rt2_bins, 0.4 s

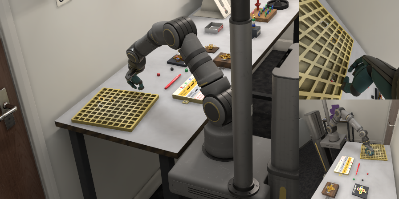R 530 -240 889, -23 -18 -96, 92 -35 -16, 8, tips 14 25 91, 15 54 92, 5 37 62. Base. Camera -466 1201 1844, 48 -72 -50, -86 -49 -11

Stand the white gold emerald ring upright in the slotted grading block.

0 173 161 125 154 98 153 230 128 128 128 128 128 128 128 128 128 128 128 128
